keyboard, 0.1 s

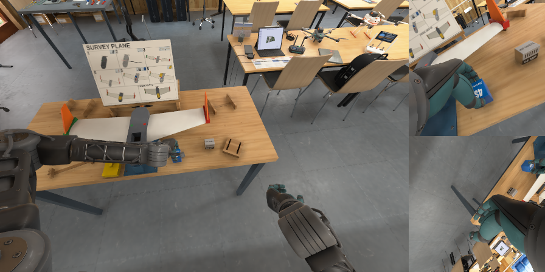R 284 526 127, 78 48 41, -62 69 38, 33, tips 15 23 124, 21 71 126, 4 71 126, -12 71 121. L -141 671 364, 12 99 2, 14 0 -99, 47, tips 15 -16 124, 23 -77 125, 6 -77 125, -10 -41 58. Base. Head 31 55. Camera 719, 0 82 57, 100 0 0

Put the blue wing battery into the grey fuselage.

L> a1 r8 w1 x15 ring 0 -1 -2
